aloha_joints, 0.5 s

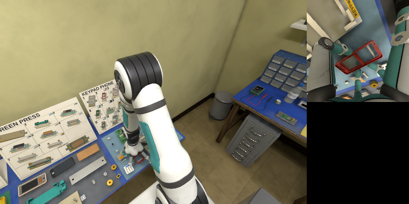R joints 6 32 134 0 14 -100, 417 -34 8, 0 0 -100, -8 100 0, 54, tips 0 -34 134, 113 -36 129, 20 29 135, -20 29 135, -113 -36 129. Torso joints 740. Base. Camera 8 137 850, 58 -43 -69, -60 -80 0
[0.097, 0.563, 2.333, -0.004, 0.242, -1.746, 0.34, 0.000, -0.034, 0.134, 0.113, -0.036, 0.129, 0.020, 0.029, 0.135, -0.020, 0.029, 0.135, -0.113, -0.036, 0.129, 0.740, 0.000, 0.000, 0.000]

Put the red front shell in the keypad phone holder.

[0.098, 0.539, 2.340, -0.003, 0.260, -1.748, 0.24, 0.000, -0.031, 0.135, 0.103, -0.033, 0.137, 0.019, 0.026, 0.135, -0.019, 0.026, 0.135, -0.103, -0.033, 0.137, 0.740, 0.000, 0.000, 0.000]
